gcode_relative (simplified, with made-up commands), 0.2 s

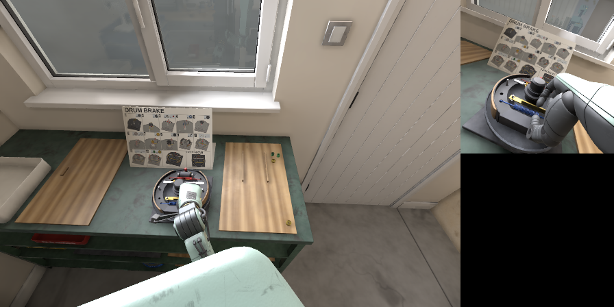R 13 506 77, -21 28 -94, 40 90 18, 12, tips 22 32 130, 24 74 131, 8 53 82, -13 49 73. Base. Head 70 48. Camera 57 74 804, 23 63 -74, 94 -34 0

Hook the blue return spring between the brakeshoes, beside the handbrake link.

G91 G1 X2.0 Y0.7 Z20.9 A0.0 B0.0 C0.0 S17.2
M100 (thumb) 0.3 2.2 -1.0
M100 (middle) 0.0 -0.5 1.9
M100 (ring) 0.0 -0.6 3.4
